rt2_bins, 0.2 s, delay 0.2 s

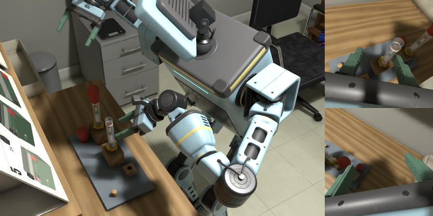R 406 -343 407, 75 15 -64, 44 -84 33, 100. L 451 -36 217, 56 -58 -59, -72 -70 1, 62. Base. Camera 936 715 1111, -49 -55 -67, -75 66 0

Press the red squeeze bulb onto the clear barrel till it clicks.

0 142 131 107 125 148 108 23 131 142 116 126 126 133 112 128 128 128
